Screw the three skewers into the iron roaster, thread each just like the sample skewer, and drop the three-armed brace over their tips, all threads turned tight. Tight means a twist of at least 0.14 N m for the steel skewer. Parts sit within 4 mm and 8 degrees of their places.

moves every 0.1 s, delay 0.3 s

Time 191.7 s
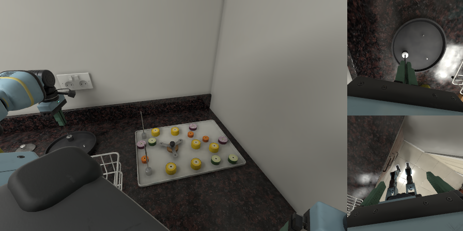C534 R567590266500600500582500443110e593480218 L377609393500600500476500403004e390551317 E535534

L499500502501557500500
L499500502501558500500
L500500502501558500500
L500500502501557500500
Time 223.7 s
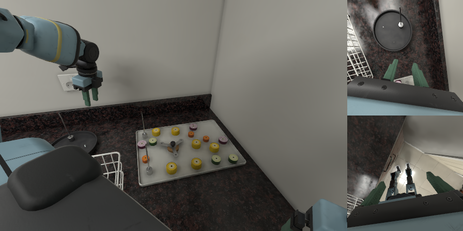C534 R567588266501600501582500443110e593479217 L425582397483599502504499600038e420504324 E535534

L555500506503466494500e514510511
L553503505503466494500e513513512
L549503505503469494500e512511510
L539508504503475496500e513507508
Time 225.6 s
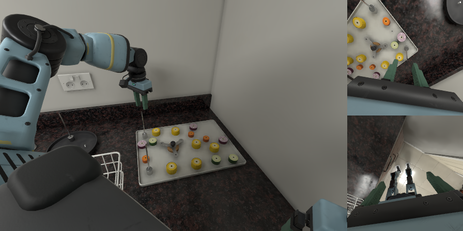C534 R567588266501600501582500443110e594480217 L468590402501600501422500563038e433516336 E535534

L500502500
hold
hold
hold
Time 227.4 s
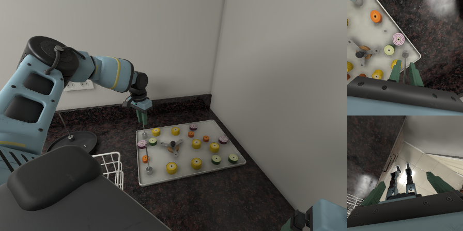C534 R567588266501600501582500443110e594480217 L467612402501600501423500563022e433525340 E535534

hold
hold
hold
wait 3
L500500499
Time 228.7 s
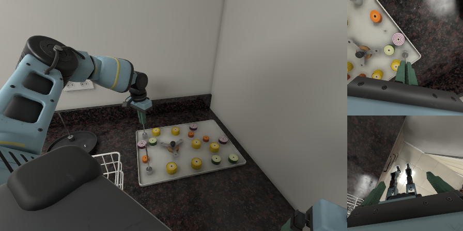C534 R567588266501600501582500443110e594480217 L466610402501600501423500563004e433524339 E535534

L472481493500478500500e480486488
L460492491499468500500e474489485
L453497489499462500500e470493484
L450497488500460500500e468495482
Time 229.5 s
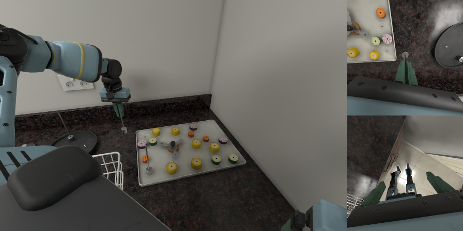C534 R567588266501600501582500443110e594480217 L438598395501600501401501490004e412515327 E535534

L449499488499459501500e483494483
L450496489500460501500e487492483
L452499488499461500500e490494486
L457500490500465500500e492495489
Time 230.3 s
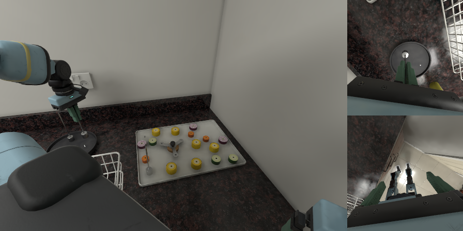C534 R567588266501600501582500443110e594480217 L397599385501600501471501404004e399512314 E535534

L500509500
L500503500501500500500
hold
hold
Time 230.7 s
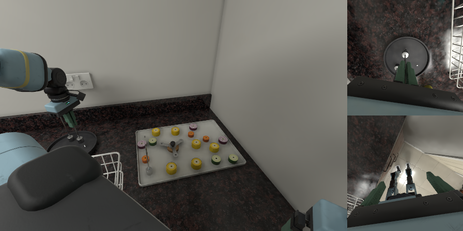C534 R567588266501600501582500443110e594480217 L395605384501600500476501403004e398515315 E535534

hold
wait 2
L501498500
L501497500
hold
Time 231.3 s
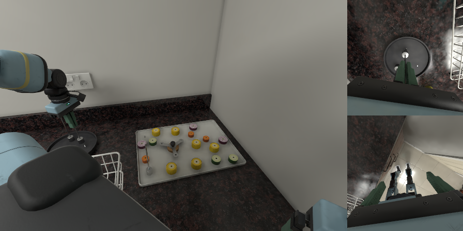C534 R567588266501600501582500443110e594480217 L395605384501600501476501403004e398515314 E535534

hold
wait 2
L502501499
L504502498
L505503498
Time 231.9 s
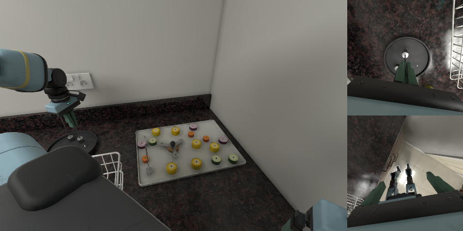C534 R567588266501600501582500443110e594480217 L395604384501600501476501403004e398515314 E535534

L505503498
L504503498
L503504499
L502505499
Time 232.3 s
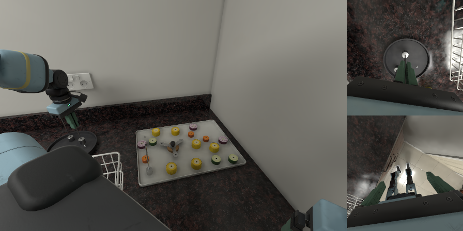C534 R567588266501600501582500443110e593480217 L397606383501600501476501403004e398514314 E535534

L501504500499506500500
L500502500500514500500
L500502500500518500500
L500502500500518500500
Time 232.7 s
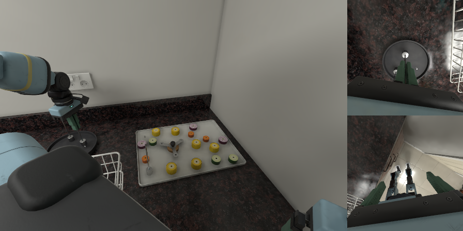C534 R567588266501600501582500443110e593480217 L398607383501600500473501404004e398515315 E535534

L500503501500515500500
L500504501500512500500
L500505500500510500500e499503501
L500505500501509500500e499502500
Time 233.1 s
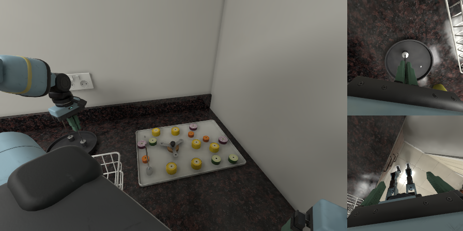C534 R567588266501600501582500443110e594480217 L398609383501600500449501414004e396518314 E535534

L499503500501505500500e499501500
hold
hold
hold
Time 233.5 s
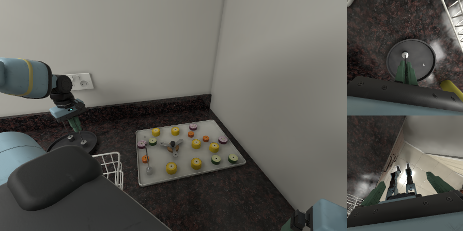C534 R567588266501600501582500443110e593480217 L398610383501600500439500421004e395519315 E535534

L499503501501524500500
L499503501501547500500
L500503501501555500500e491511496
L500503501502557500500
L500503502502557499500e493509496
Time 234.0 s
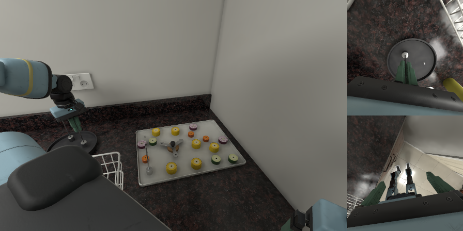C534 R567588266501600501582500443110e593480217 L398610383500600500416500446004e393522314 E535534

L501503501501557499500
L501503501501557499500
L502503501501557499500
L502503500501557499500e495507496
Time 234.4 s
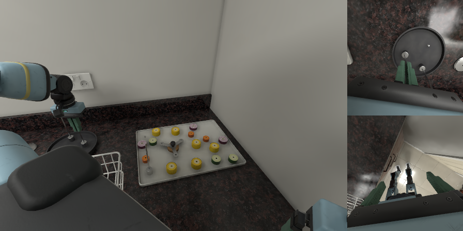C534 R567588266501600501582500443110e593480217 L398610383500600500402500518004e390525313 E535534

L502502500501557499500
L502502500501557500500
L502502499501558500500
L502502499501558500500e498503499
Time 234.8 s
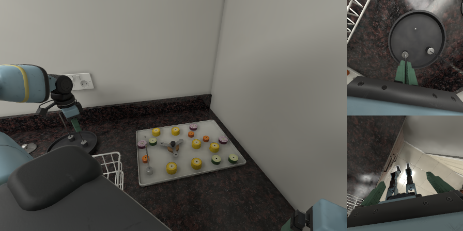C534 R567588266501600501582500443110e594480217 L398610383500600500458500591004e388529311 E535534

L502502498501557500500
L502502498501556500500
L502502498501557500500
L501502497501558500500
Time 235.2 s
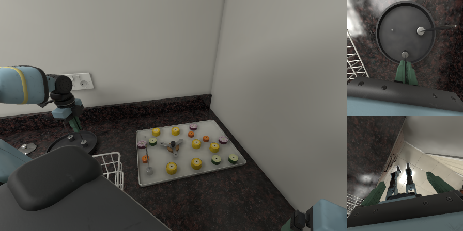C534 R567588266501600501582500443110e594480217 L399610383500600500532500595004e387531310 E535534

L501502497501553499500
L501502497501533499500
L501502497501512499500
hold
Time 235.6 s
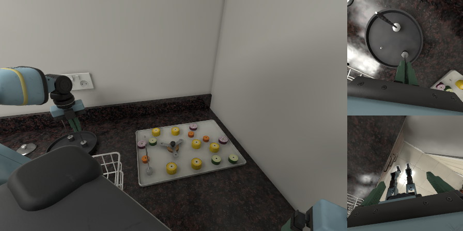C534 R567588266501600501582500443110e594480216 L398610383500600500595500530004e386533309 E535534

hold
R500495498501500499500 L500499499500500500500
hold
R499498499
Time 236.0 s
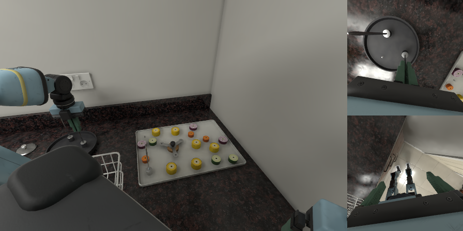C534 R567588266501600501582500443110e593480216 L398610383500600500598500519004e386534309 E535534

hold
R500496499501500499500 L500499500
hold
hold
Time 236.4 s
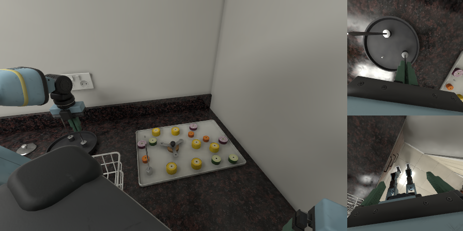C534 R567587266501600502582500443110e593479215 L398610383500600500598500519004e386534309 E535534

hold
L500500500500500500510
R500500500
hold
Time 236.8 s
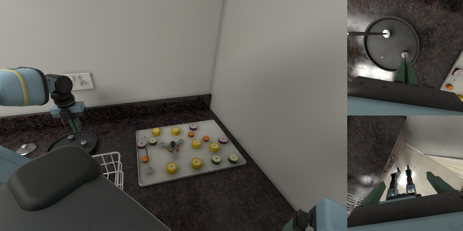C534 R567586266502600503582500443110e592478214 L399610383500600500598500519004e386534310 E535534

hold
L501499500500495500500
L501500498501474499500
L500503497500454499500
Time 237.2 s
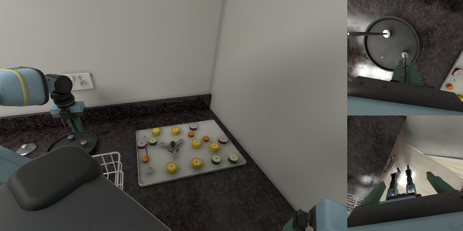C534 R567586266502600503582500443110e592478215 L398610383500600500598500519014e386534310 E535534

L499503498500446500500
L500502500499444500500
L500500501499444499500
L500500501500444499500
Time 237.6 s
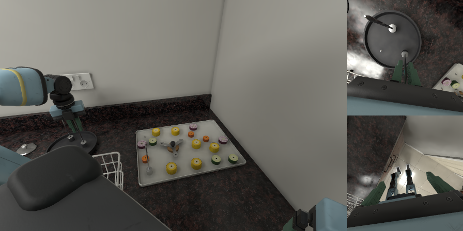C534 R567586266502600503582500443110e592478215 L399611383501600501579499562014e386532309 E535534

L500500500500444500500e503492502
L500500500499444500500
L500500500499444500500
L500500501500444500500
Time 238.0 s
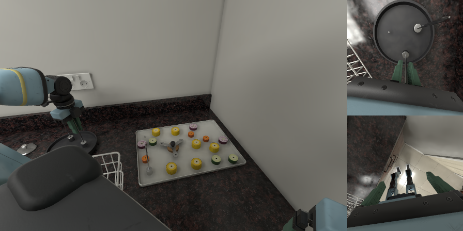C534 R567586266502600503582500443110e592478214 L399611383501600501506499600014e387531310 E535534

L500500500500444500500
L500500500499444499500e505492503
L500500500499444499500
L500500501500444500500
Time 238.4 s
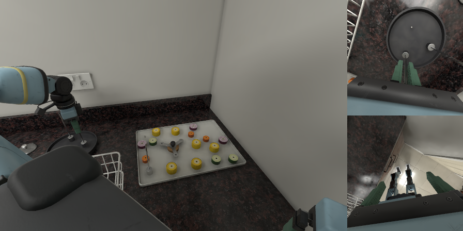C534 R567586266502600503582500443110e592478215 L399611383500600501422500562014e388529311 E535534

L501500501500444500500
L500500500499445499500
L500500500499444499500e508490505
L500500500500444500500
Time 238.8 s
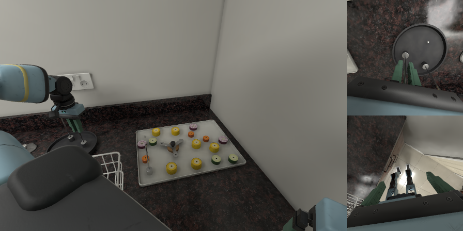C534 R567586266502600503582500443110e592478215 L399611383500600501402501483014e390525312 E535534

L500500500500445500500
L500500500499444500500
L500500501499444500500e512489507
L500500501500444500500
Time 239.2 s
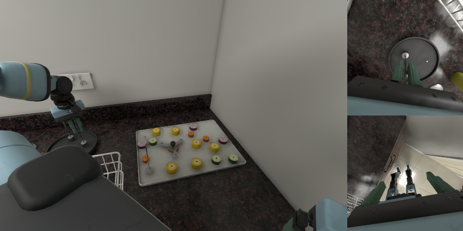C534 R567586266502600503582500443110e592478215 L398611383501600501439501421014e394521314 E535534

L500500500500444500500
L500500500500444499500e514488506
L500500500500444499500
L500500500499450500500
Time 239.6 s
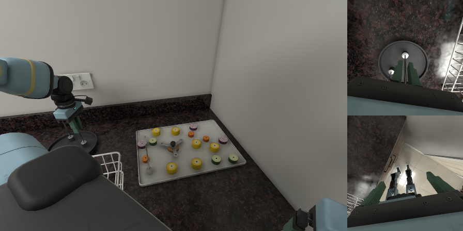C534 R567586266502600503582500443110e592478215 L398611383500600501530500404014e399516316 E535534

L501500501499471500500
L500500500500490500500
hold
L500500500
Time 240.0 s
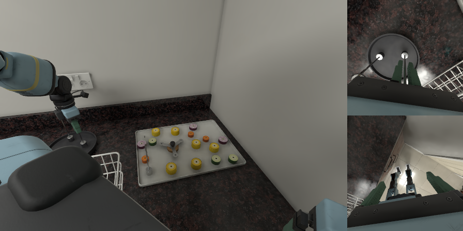C534 R567586265502600503582500443110e592478214 L398610383501600500582500442014e404513319 E535534

L500501500500500500485
hold
L500500500
hold
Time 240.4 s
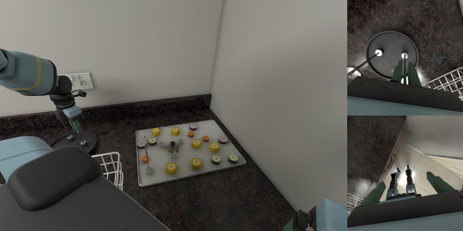C534 R567586265502600503582500443110e592478214 L398611383501600501584500445007e404512319 E535534

L500500500500506500500
L500500500500526500500e493504497
L500500500500545500500
L500500500500553500500e486510493
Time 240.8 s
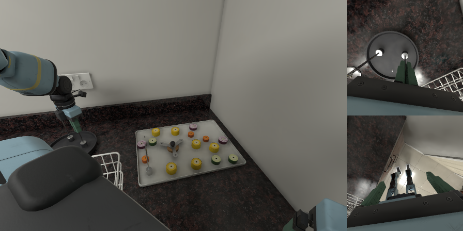C534 R567586265502600503582500443110e592478214 L398611383500600501582500443004e404512319 E535534

L500499500500554500500
L500499500500554500500
L500499501501554500500e488511494
L499499501501555500500
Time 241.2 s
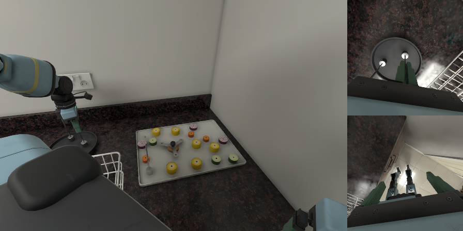C534 R567586266502600503582500443110e593478215 L398611383501600501531500405004e398517316 E535534

L499499501501555500500
L499499501501554500500e492509495
L499499501501554500500
L499499502501555500500
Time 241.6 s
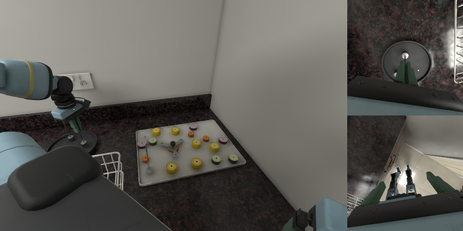C534 R567586266502600503582500443110e592478215 L398611383500600500443500418004e393522314 E535534

L499499502501555499500e494507496
L500498502502554499500
L500498502501554499500
L500498502501554499500
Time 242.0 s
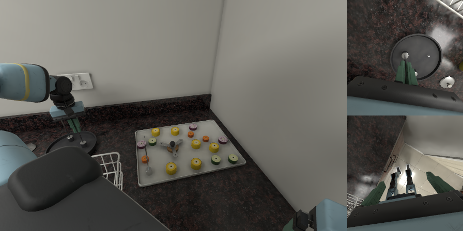C534 R567586265502600503582500443110e592478214 L398611383500600500403500476004e390526312 E535534

L500498502501554499500
L500498502501555499500
L500498502501555499500e498502498
L500498501501554499500
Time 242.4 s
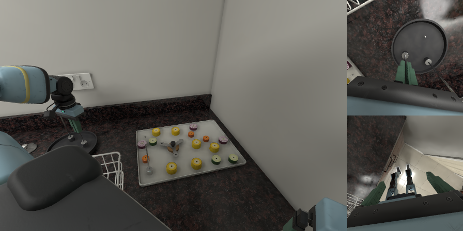C534 R567586266502600503582500443110e592478215 L398611383500600500416500555004e388530311 E535534

L500498501501554499500
L500498501501554499500
L500498501501554499500
L500498501501554499500
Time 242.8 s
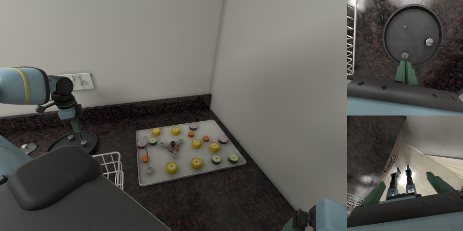C534 R567586266502600503582500443110e592478215 L398611383500600500494500600004e387532311 E535534

L500498501501554499500
L500498500501555499500
L500498500501550499500
L500498500500529499500
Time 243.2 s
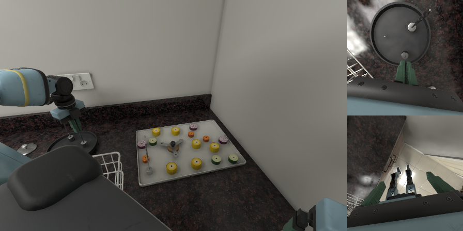C534 R567586266502600503582500443110e592478215 L398611383500600500561500579004e386534310 E535534

L500498500500510499500
hold
hold
L499498500500499499511
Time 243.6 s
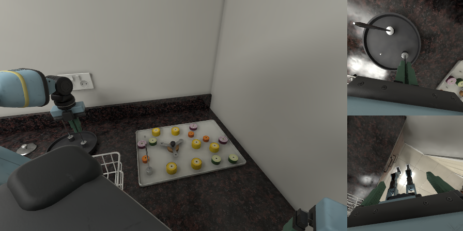C534 R567586266502600503582500443110e592478215 L399611383500600500594500533004e386535310 E535534

hold
hold
hold
L501501500500495500500
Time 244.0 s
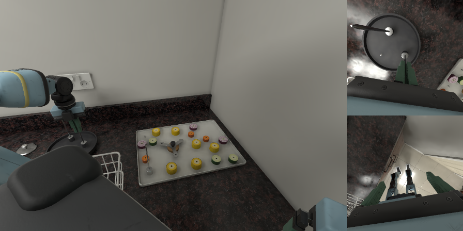C534 R567586266502600503582500443110e592478215 L398611384500600501594500533015e386535310 E535534

L501501500500475500500e502495501
L500500499500455500500
L500500500500447499500
L500498501500445499500
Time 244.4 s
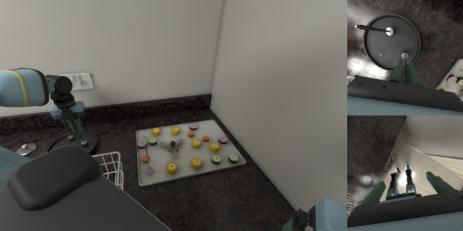C534 R567586266502600503582500443110e592478214 L398611383500600501588499548015e386534310 E535534

L500500500499445500500
L500500500499446500500
L501500500500446500500
L501500500500446500500e503493502
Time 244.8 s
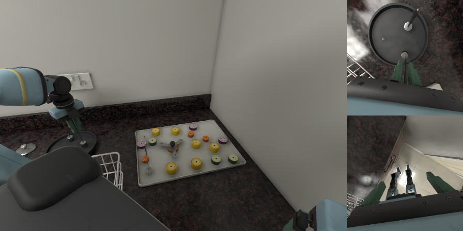C534 R567586265502600503582500443110e592478214 L398611383501600501525499597015e386532310 E535534

L500500500499446499500
L499499500499445499500
L500501500500445500500
L501500500500446500500e504491502
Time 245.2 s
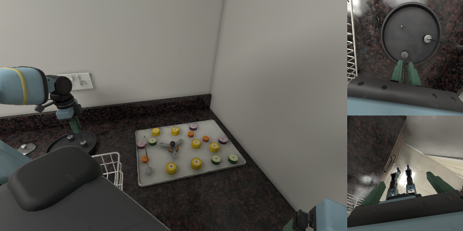C534 R567586266502600503582500443110e592478214 L398611383500600501455500589015e388530311 E535534

L501500499499446499500
L500500500499445499500
L500500500500445500500e505491502
L500500500500446500500
